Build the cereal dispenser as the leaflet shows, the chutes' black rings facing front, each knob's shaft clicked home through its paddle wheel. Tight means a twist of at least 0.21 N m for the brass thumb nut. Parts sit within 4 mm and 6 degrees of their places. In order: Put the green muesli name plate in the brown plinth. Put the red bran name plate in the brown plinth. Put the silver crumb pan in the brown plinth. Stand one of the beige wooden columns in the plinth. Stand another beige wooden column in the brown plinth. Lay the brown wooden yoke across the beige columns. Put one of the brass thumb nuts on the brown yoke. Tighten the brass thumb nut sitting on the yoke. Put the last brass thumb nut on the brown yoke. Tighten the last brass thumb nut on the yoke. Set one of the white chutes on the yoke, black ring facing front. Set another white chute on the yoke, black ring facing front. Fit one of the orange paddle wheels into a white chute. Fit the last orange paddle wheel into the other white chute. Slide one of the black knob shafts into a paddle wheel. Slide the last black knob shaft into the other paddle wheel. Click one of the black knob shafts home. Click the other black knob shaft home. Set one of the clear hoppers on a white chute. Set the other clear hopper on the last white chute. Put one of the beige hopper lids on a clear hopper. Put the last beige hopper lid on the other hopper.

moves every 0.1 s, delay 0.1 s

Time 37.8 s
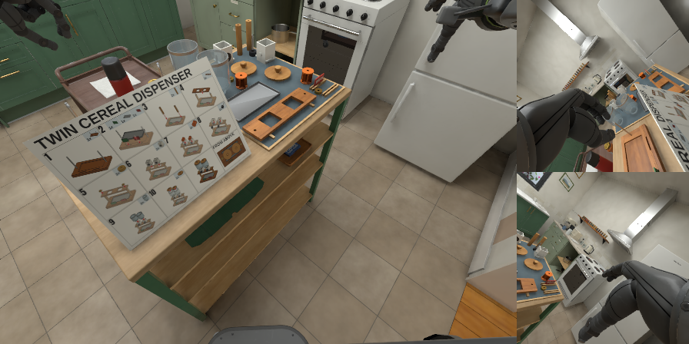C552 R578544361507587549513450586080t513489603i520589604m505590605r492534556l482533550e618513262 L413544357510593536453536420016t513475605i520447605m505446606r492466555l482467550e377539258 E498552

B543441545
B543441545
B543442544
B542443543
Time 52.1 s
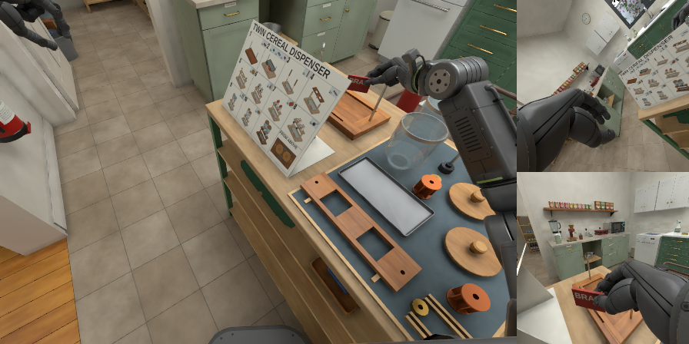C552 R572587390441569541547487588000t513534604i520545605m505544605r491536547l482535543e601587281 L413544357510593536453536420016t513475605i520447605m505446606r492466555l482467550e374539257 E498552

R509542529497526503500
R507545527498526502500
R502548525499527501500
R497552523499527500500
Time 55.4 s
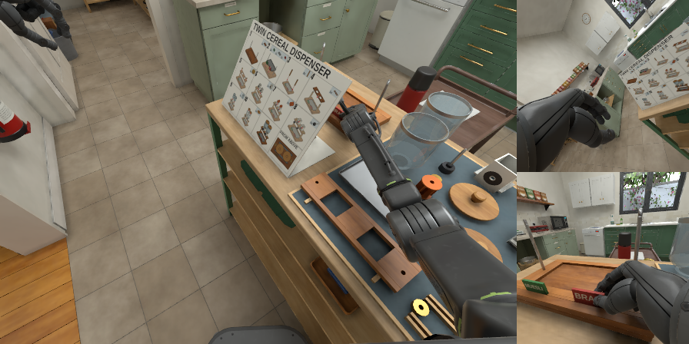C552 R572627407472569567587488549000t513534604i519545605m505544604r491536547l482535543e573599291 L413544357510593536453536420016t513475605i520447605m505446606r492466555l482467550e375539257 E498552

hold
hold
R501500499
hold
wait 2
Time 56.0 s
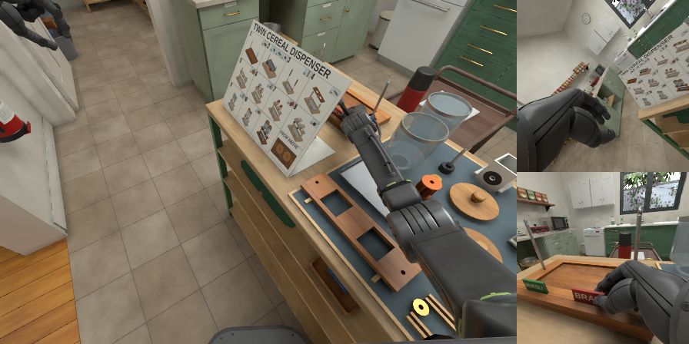C552 R572627407472568567586488549000t513534604i519545605m505544605r491536547l482535543e573599291 L413544357510593536453536420016t513475605i520447605m505446606r492466555l482467550e375539257 E498552

R501500499
R501499499
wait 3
Rt502524488i497486493m499488493
Rt500504499i500498499m500498499
Rt500499500i500501500m500501500
Rt500499500i500501500m501501500
Rt500499500i499502500m500502500
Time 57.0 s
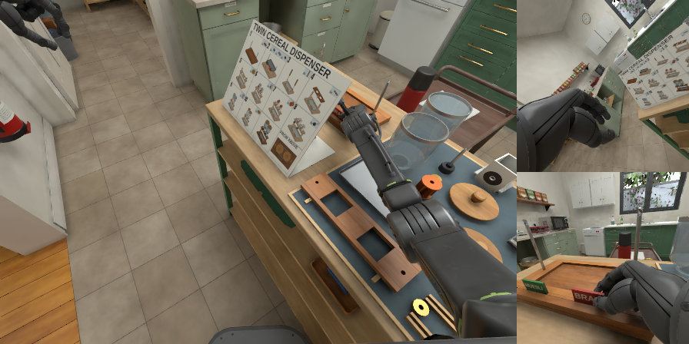C552 R572627407472568567587488549002t513531604i520547606m505546605r491536547l482535543e573599291 L413544357510593536453536420016t513475605i520447605m505446606r492466555l482467550e375539257 E498552

Rt500498500i499502500m500502500
Rt500494500i500506500m500507500r500500501l500499502
Rm500506500r500499503l500499503
Rr501497504l501498503
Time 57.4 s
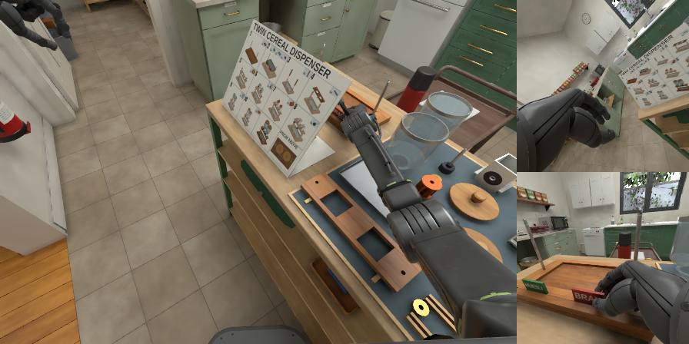C552 R572627407472568567587488549011t513527604i519551606m505551605r491536548l481534544e573599290 L413544357510593536453536420016t513475605i520447605m505446606r492466555l482467550e375539257 E498552

Rt500499500r500499505l501499504
hold
Rr500500502l500500503
Rr500500502
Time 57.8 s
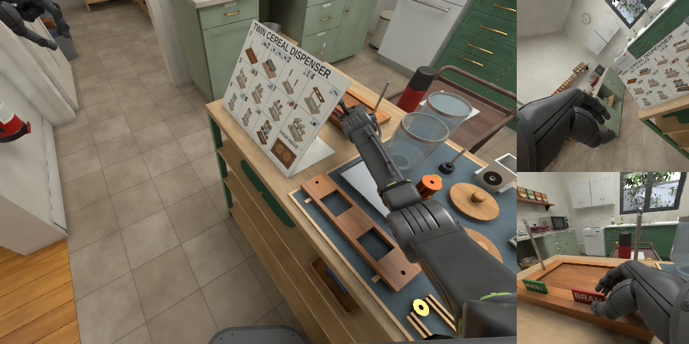C552 R572627407472568567586488549015t513525604i520553606m505553605r491534553l482533548e573599290 L413544357510593536453536420016t513475605i520447605m505446606r492466555l482467550e375539257 E498552

hold
Rr500500502
hold
hold
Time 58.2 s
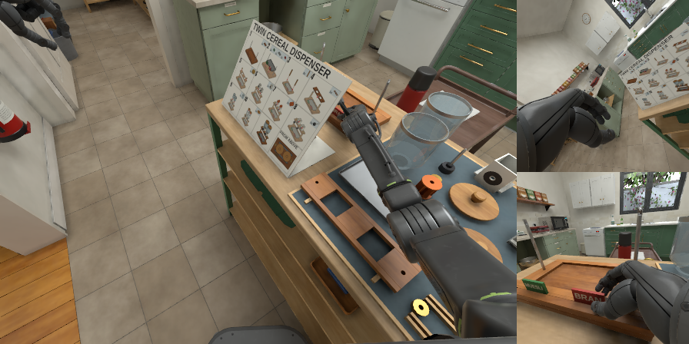C552 R572627407472568567586488549015t513525604i520553606m505553605r492534556l482533550e573599290 L413544357510593536453536420016t513475605i520447605m505446606r492466555l482467550e375539257 E498552

hold
hold
Rl500500501
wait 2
R507491490
R512482482
R515470482500496497500
R514461488500492494500
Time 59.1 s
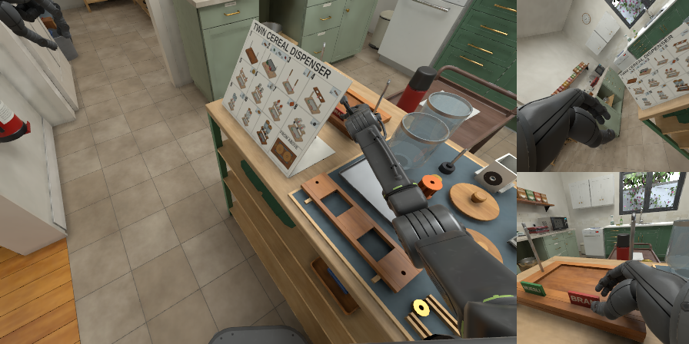C552 R574623403472569567586487549015t513525604i520553606m505553605r492534556l482533550e578601287 L413544357510593536453536420016t513475605i520447605m505446606r492466555l482467550e375539257 E498552

R510456499499487491500
R507455508499483488500
R505455513499481487500
R504456514499480486500
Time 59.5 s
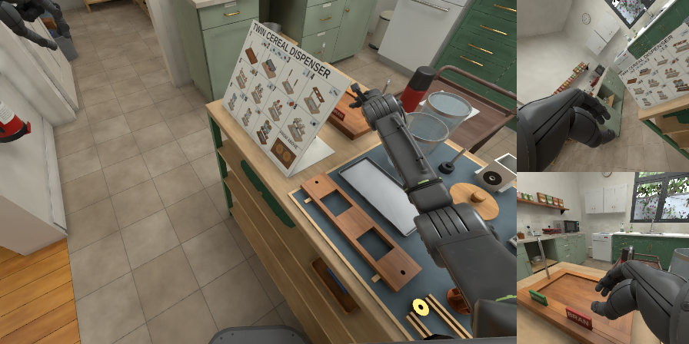C552 R577609405470573561575479563015t513525604i520553606m505553605r492534556l482533550e585594289 L413544357510593536453536420016t513475605i520447605m505446606r492466555l482467550e375539257 E498552

R504459513498479486500
R504463511498479486500
R505468508499480486500
R506473505499480486500
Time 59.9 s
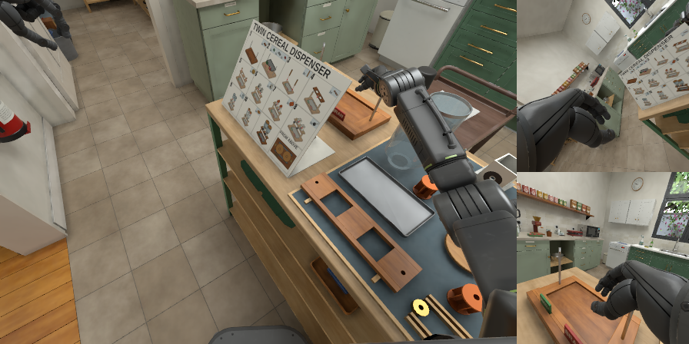C552 R578598408468579552555470578015t513525604i520553606m505553605r492534556l482533550e589584293 L413544357510593536453536420016t513475605i520447605m505446606r492466555l482467550e375539257 E498552

R507479501499480486500
R507484497499480486500e512477503
R507490492499480486500
R507494486499479486500
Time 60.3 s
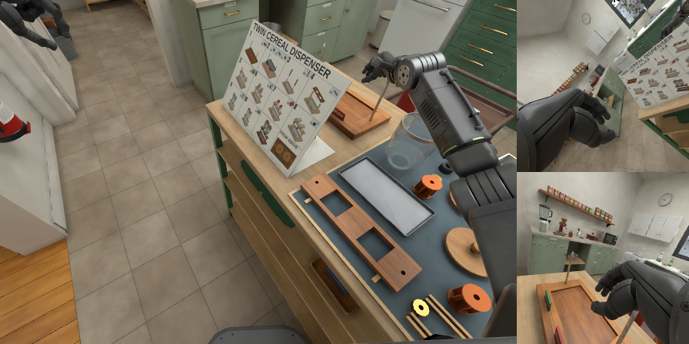C552 R580592408471585545531464588015t513525604i520553606m505553605r492534556l482533550e593577294 L413544357510593536453536420016t513475605i520447605m505446606r492466555l482467550e375539257 E498552

R506497477499479486500
R506498466499480486500
R505499452499482487500
R503500440499484488500
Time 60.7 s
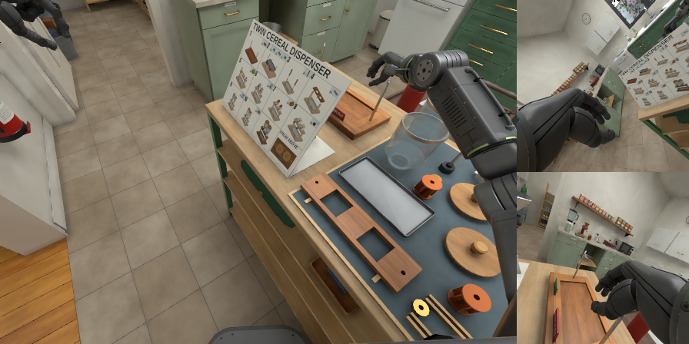C552 R582592399475589538506462592015t513525604i520553606m505553605r492534556l482533550e601576288 L413544357510593536453536420016t513475605i520447605m505446606r492466555l482467550e375539257 E498552

R500504432499486491500
R498509429498489493500
R494519431498492495500
R492527437e531490450
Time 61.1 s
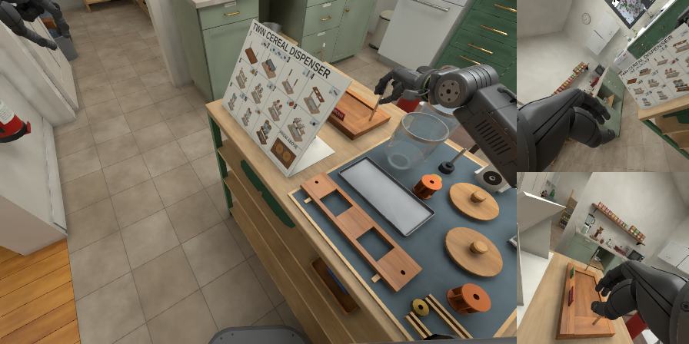C552 R582594378479592534491463593015t513525604i520553606m505553605r492534556l482533550e615576271 L413544357510593536453536420016t513475605i520447605m505446606r492466555l482467550e374539257 E498552

R492524455499497499500
R494515474
hold
hold
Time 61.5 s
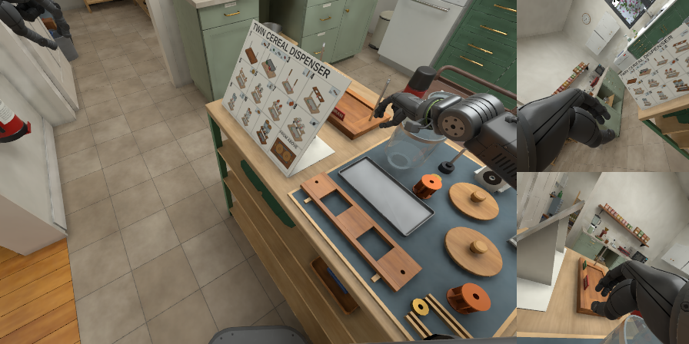C552 R580600368480592533488464593015t513525604i520553606m505553605r492534556l482533550e620573262 L413544357510593536453536420016t513475605i520447605m505446606r492466555l482467550e374538257 E498552

hold
R500499498
B499500501
B491498506
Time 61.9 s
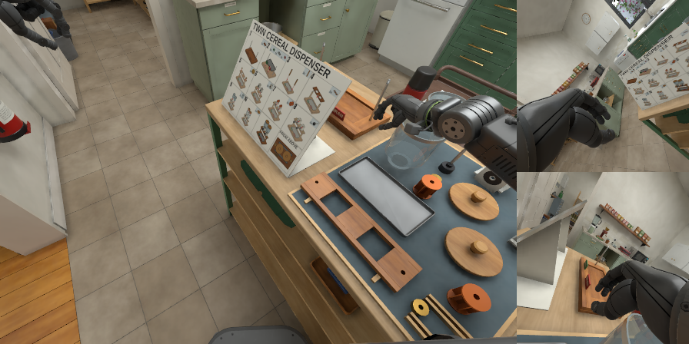C552 R580601367479592533488464593015t513525604i520553606m505553605r492534556l482533550e620573262 L413544357510593536453536420016t513475605i520447605m505446606r492466555l482467550e374538257 E498552

B478495517
B463492528
B453490535
B448489538
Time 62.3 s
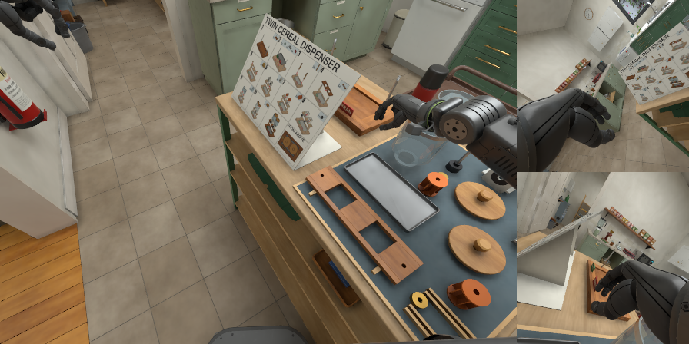C552 R580600366479592533488464593015t513525604i520553606m505553605r492534556l482533550e621572259 L413544355510593536453536420016t513475605i520447605m505446606r492466555l482467550e374538255 E498552

B450489538
B457491533
B470494523
B485497511
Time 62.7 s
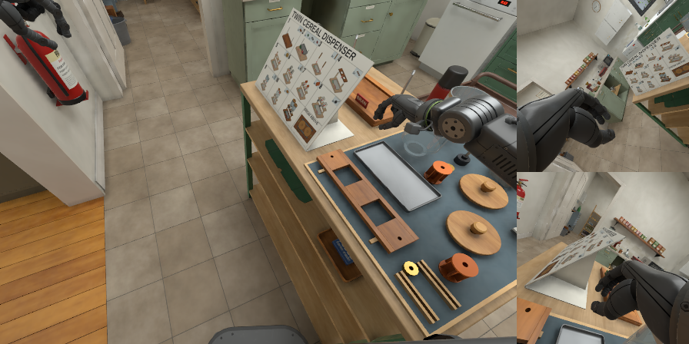C552 R579600368479592533488464592015t513525604i520553606m505553605r492534556l482533550e620574264 L413543358510593537453537420016t513475605i520447605m505446606r492466555l482467550e374539260 E498552

B491499507
B483501513
B467503524
B454503533
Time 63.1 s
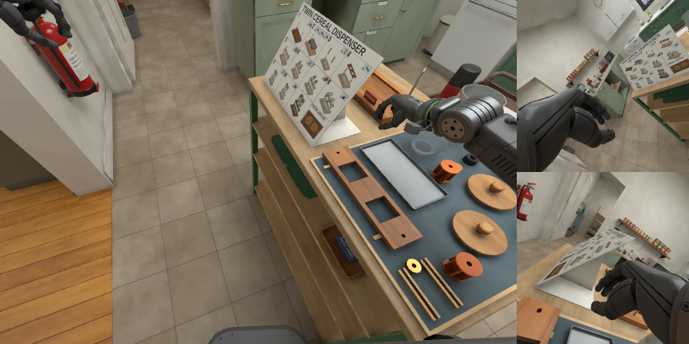C553 R579602366479592532488465593015t513525604i520553606m505553605r492534556l482533550e620572257 L413545356510593535453535419016t513475605i520447605m505446606r492466555l482467550e374538253 E498552

B447502538
B447502538
B453503534
B465502526
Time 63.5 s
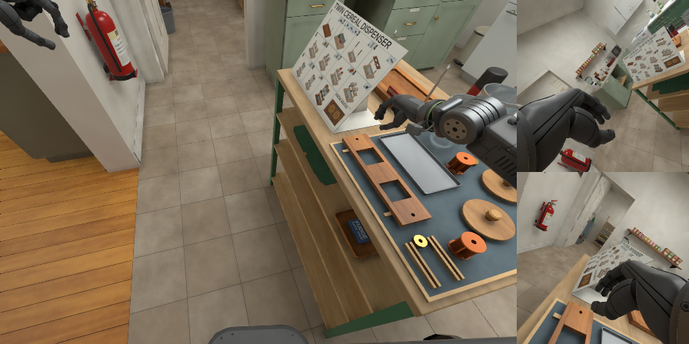C552 R580599368480592534488464592015t513525604i520553606m505553605r492534556l482533550e621573264 L413543357510592537453537420016t513475605i520447605m505446606r492466555l482467550e375539260 E498552

B480501515
B493498506
B496492506
B492483513
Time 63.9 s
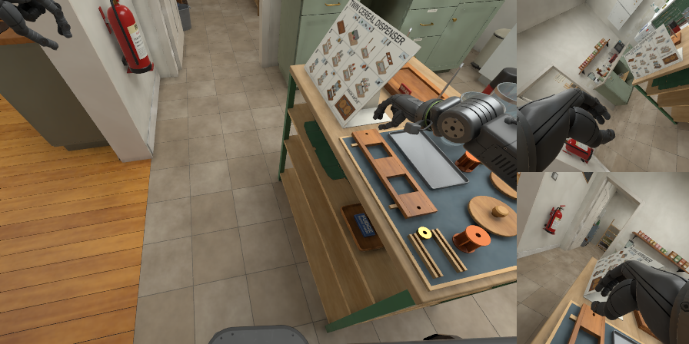C552 R580600367480592533488464593015t513525604i520553606m505553605r492534556l482533550e621573262 L413544357510593536453536420016t513475605i520447605m505446606r492466555l482467550e376538257 E498552

B486473522
B481464529
B476456535
B473450540
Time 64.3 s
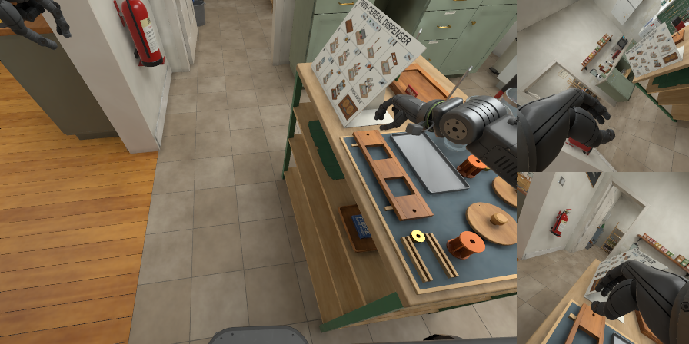C552 R580600367480592533488464593015t513525604i520553606m505553605r492534556l482533550e621573261 L414544356510593536453537420016t513475605i520447605m505446606r492466555l482467550e375538257 E498552

B472446544
B471443547
B471442548
B471442547
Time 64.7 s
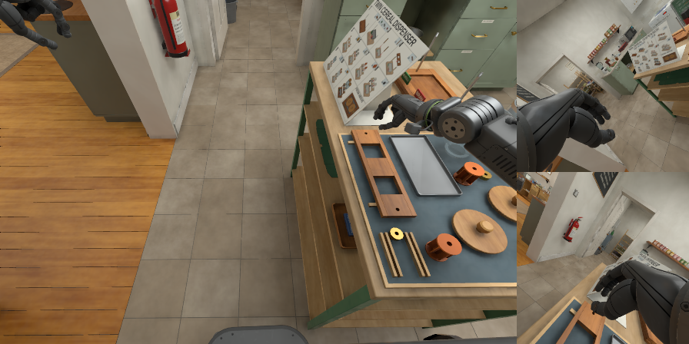C552 R580600367479592533488464593015t513525604i520553606m505553605r492534556l482533550e620573262 L413544357510593536453536420016t513475605i520447605m505446606r492466555l482467550e375538257 E498552

B472444545
B473448542
B476454538
B479461532
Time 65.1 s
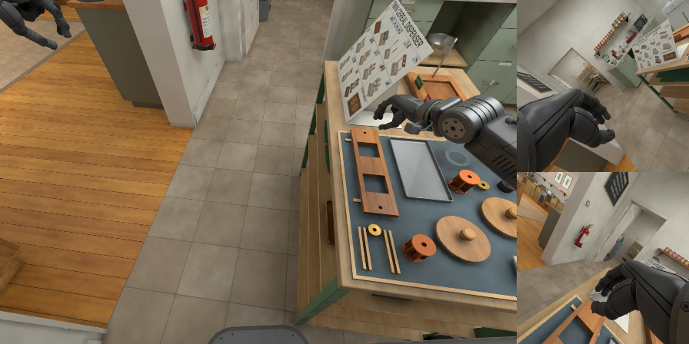C552 R579601368479592533488464593015t513525604i520553606m505553605r492534556l482533550e619573263 L413543357510593536453536420016t513475605i520447605m505446606r492466555l482467550e374539258 E498552

B484469525
B488478518
B493487511
hold
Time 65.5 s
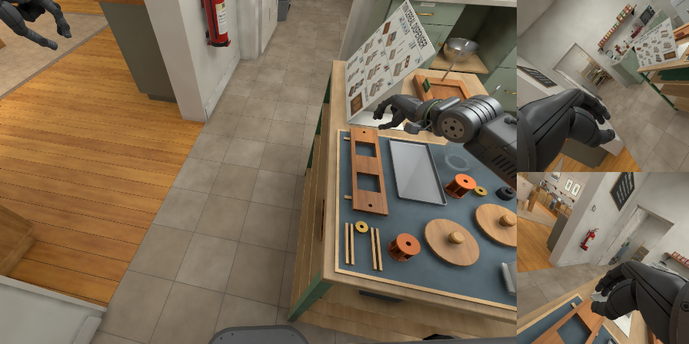C552 R579601368479592533488464593015t513525604i520553606m505553605r492534556l482533550e619573263 L413544357510593536453536420016t513475605i520447605m505446606r492466555l482467550e373539258 E498552

hold
hold
hold
hold
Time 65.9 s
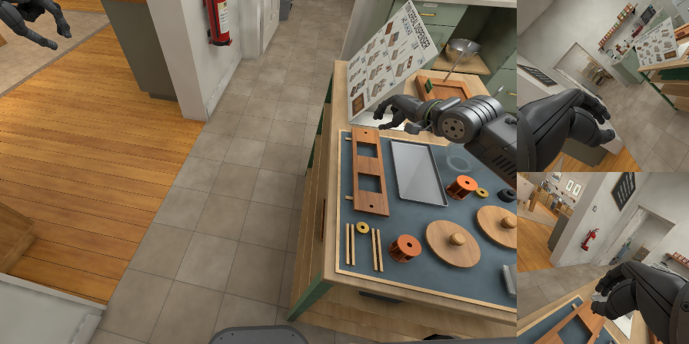C552 R580600367479592533488464593015t513525604i520553606m505553605r492534556l482533550e621573261 L413544357510593536453536420016t513475605i520447605m505446606r492466555l482467550e375538257 E498552

hold
hold
hold
hold
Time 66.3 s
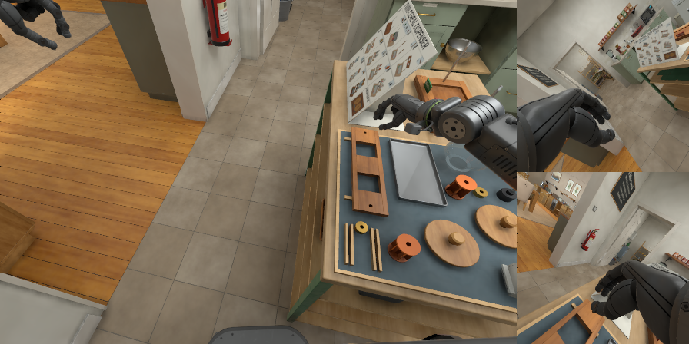C552 R580600367479592533488464593015t513525604i520553606m505553605r492534556l482533550e620573262 L413544357510593536453536420016t513475605i520447605m505446606r492466555l482467550e374538257 E498552

hold
hold
hold
R500499499500493496500t500497500i500503500m500503500
R500499499499486493500
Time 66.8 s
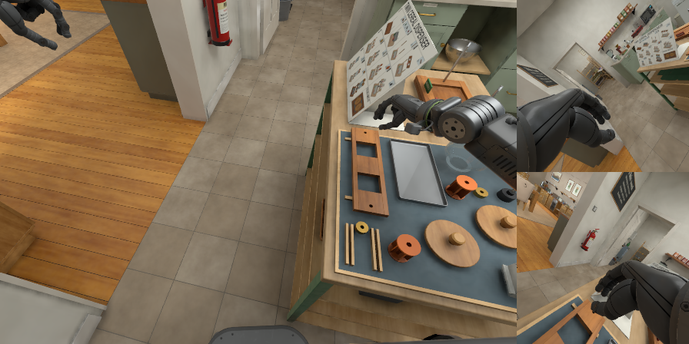C552 R580600367479592533488464593016t513525604i520553606m505553605r492534556l482533550e620573262 L413544357510593536453536420016t513475605i520447605m505446606r492466555l482467550e374538257 E498552

R499499500499481490500m500503500
R500498500499479489500
R500499499499478488500
R501500498499477488500
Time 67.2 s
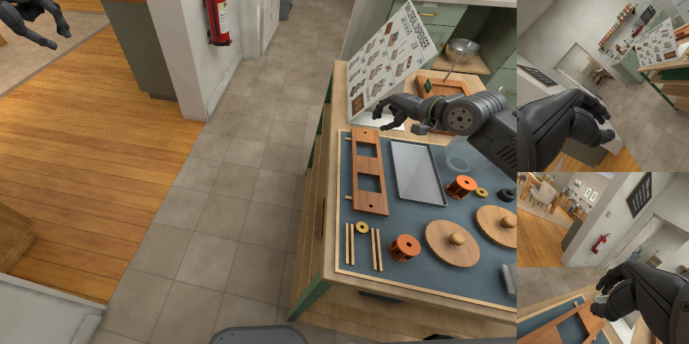C552 R580601367483595528466468589021t513522604i520556606m505557605r492534556l482533550e619572265 L413544357510593536453536420016t513475605i520447605m505446606r492466555l482467550e374538257 E498552

R502501498499477488500
R503503497499477488500
R506505496499477488500
R508507494499477488500
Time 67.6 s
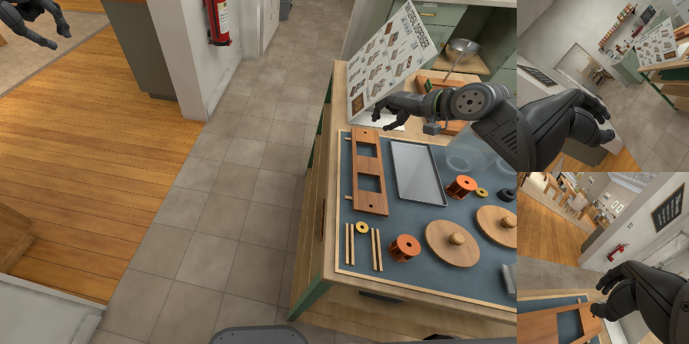C552 R581601367490597523442476577022t512522604i520556606m505557605r492534556l482533550e617572268 L413544357510593536453536420016t513475605i520447605m505446606r492466555l482467550e374538257 E498552

R511510493499477488500
R513512491499477488500
R516514490498477488500
R518517489498478488500
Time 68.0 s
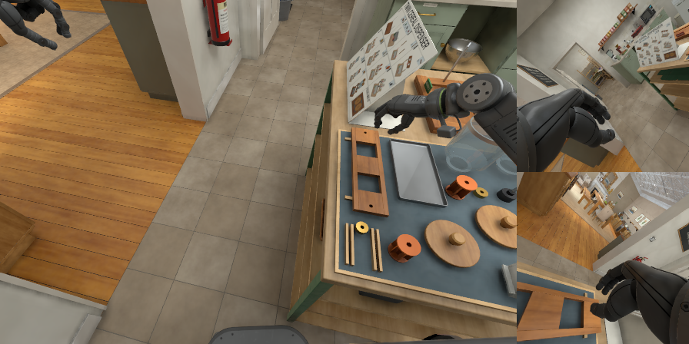C552 R584605365497598520421486560022t512522604i520556606m505557605r492534556l482533550e616573271 L413544357510593536453536420016t513475605i520447605m505446606r492466555l482467550e374538257 E498552

R521520487498478488500
R525524485499478488500
R532529481499477488500
R536533479499478488500e501500498
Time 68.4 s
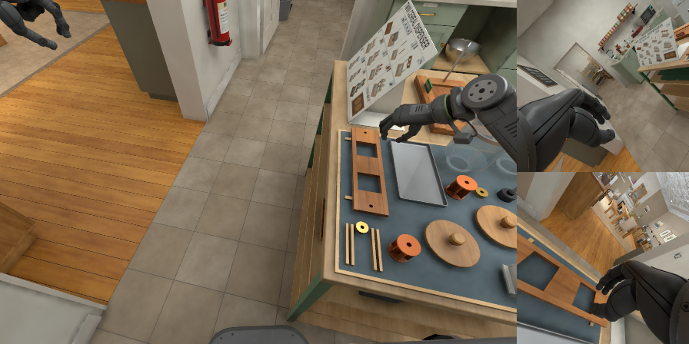C552 R592612361506598519408498539022t512522604i520556606m505557605r492534556l482533550e615573272 L413544357510593536453536420016t513475605i520447605m505446606r492466555l482467550e374538257 E498552

R528526483499484492500e501499499
R517515489499491495500
hold
hold
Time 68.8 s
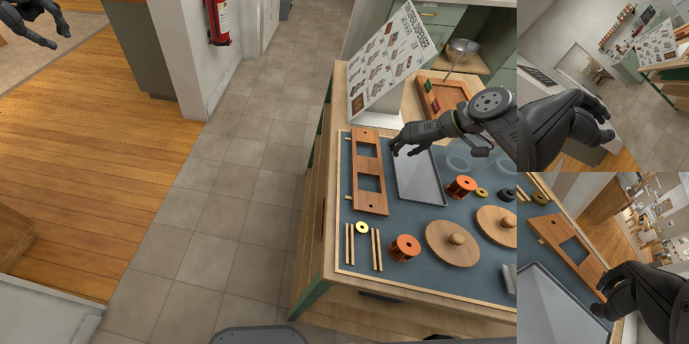C552 R600620356511598519403506523022t513522604i520556606m505557605r492534556l482533550e615573271 L413544357510593536453536420016t513475605i520447605m505446606r492466555l482467550e374538257 E498552

hold
hold
R499512500
R499524500
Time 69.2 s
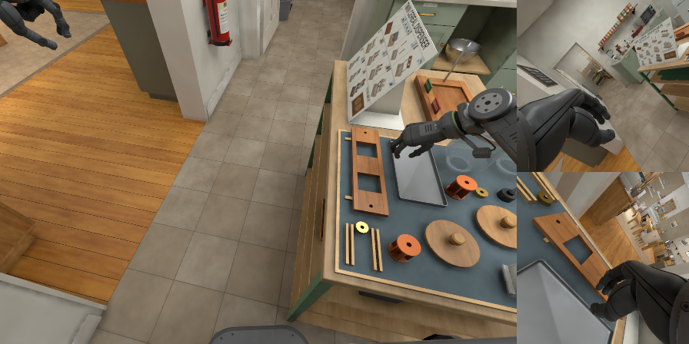C552 R600620356511598519403507522022t512522604i520556606m505557605r492534556l482533550e615573271 L413544357510593536453536420016t513475605i520447605m505446606r492466555l482467550e374539257 E498552

R499531502
R499531503
R500526503
R500520502
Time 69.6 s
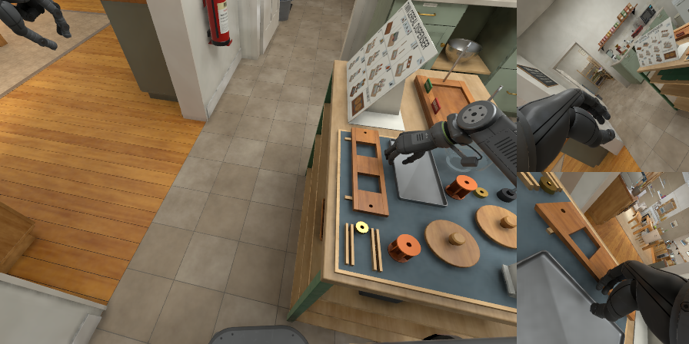C552 R600630357511598518403507522022t512522604i520556606m505557605r492534556l482533550e613577273 L413544357510593536453536420016t513475605i520447605m505446606r492466555l482467550e374538257 E498552

R500512501
R500506500
hold
hold
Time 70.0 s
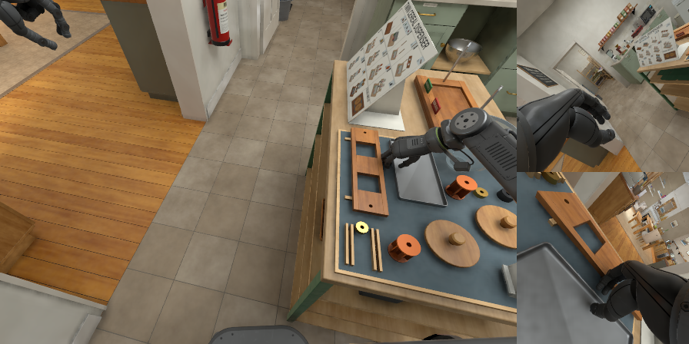C552 R600633357511598519403507522021t513522604i520556606m505557605r492534556l482533550e612579274 L413544357510593536453536420016t513475605i520447605m505446606r492466555l482467550e374538257 E498552

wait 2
Rt500503500i500496500m500498501
Rt500506500i500494500m500496500
Ri500494500m500495500
Rt500505500i500494500m500495500
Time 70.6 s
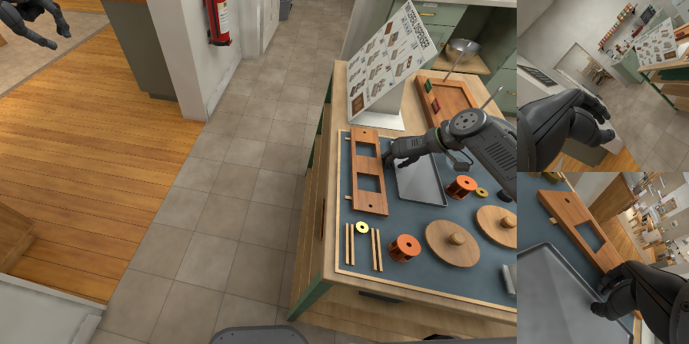C552 R600633357511598519403507522014t513526605i520552606m505554605r492534556l482533550e612579274 L413544357510593536453536420016t513475605i520447605m505446606r492466555l482467550e374538257 E498552

Rt500504500i500494500m500495500
Rt500504500i500493500m500495500
Rt500505500i500494499m500495500
Rt500505500i500498499m500495500
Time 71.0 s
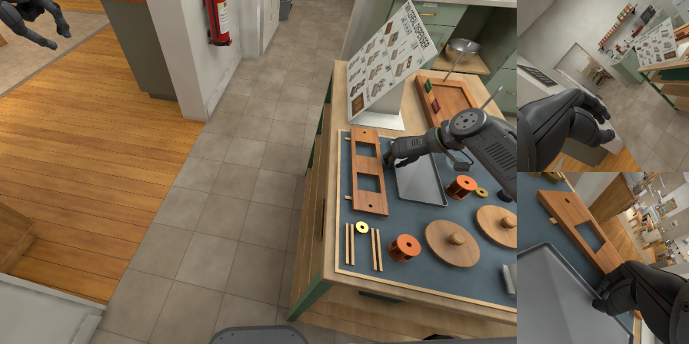C552 R600633357511598519403507523003t513531605i520546606m505548605r492534556l482533550e612579274 L413544357510593536453536420016t513475605i520447605m505446606r492466555l482467550e374538257 E498552

Rt500501500i500498499
Rt502519491i497488495m499492495r500500499l501500499
Rt505535478i494479490m499485489r500500497l501500498
Rt508544465i491474485m498479484
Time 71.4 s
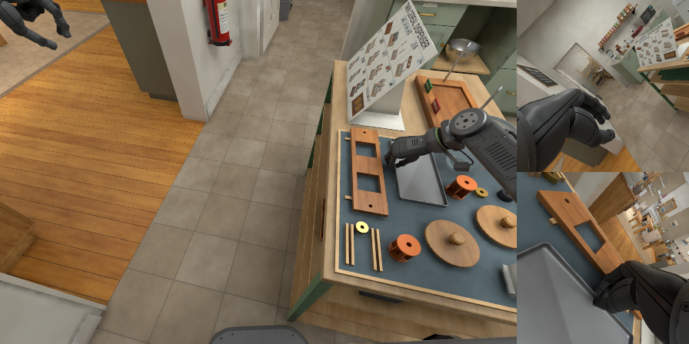C552 R600633357511598519403507523000t513533604i521543606m505544605r492534555l482533550e612579274 L413544357510593536453536420016t513475605i520447605m505446606r492466555l482467550e374538257 E498552

Rt508542467m499480486l501500498
Ri491474484r500500498l501500498
Rt508542467r500500498
Rr500500498l500500498
hold
Rr500500498l500500498
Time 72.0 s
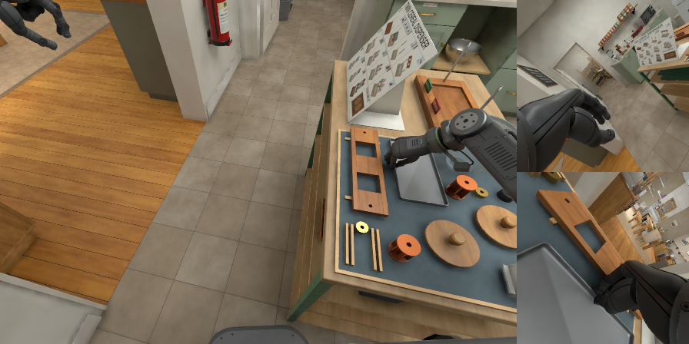C552 R600634357511598519403507523000t512534604i521543606m505543604r492533551l482533546e612579274 L413544357510593536453536420016t513475605i520447605m505446606r492466555l482467550e374538257 E498552

hold
hold
Rr500501498l500501499
hold
R499499499
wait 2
R497485499
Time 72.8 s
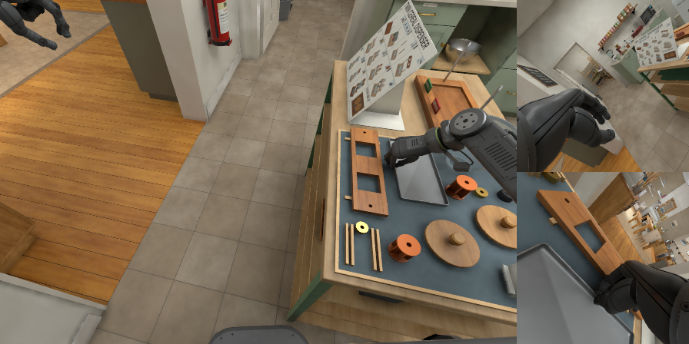C552 R600634357511598519403507523000t512534604i521543606m505543604r492534548l482534544e611579274 L413544357510593536453536420016t513475605i520447605m505446606r492466555l482467550e374538257 E498552

R492471500
R479459503500499500500
R464454506500497500500e500486509
R453453509500496500500e497482515
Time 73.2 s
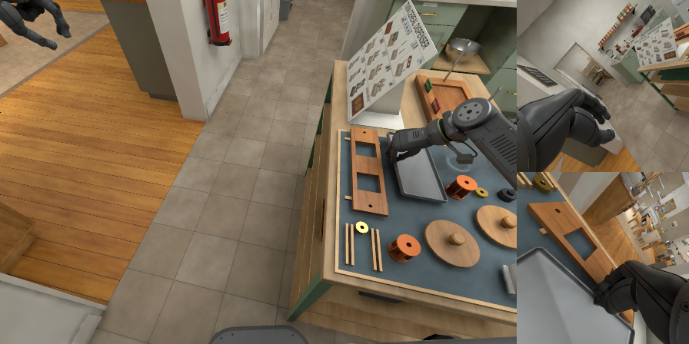C552 R594623359511598519403506522000t512533604i520542606m505543604r492534548l482534544e612576274 L413544357510593536453536420016t513475605i520447605m505446606r492466555l482467550e374538257 E498552

R447453510500496499500e494481519
R445453510500495499500t509543466m498481487r499501499l500501499e491478522
R444453510500495500500e489475524
R444454510500495500500e487471525
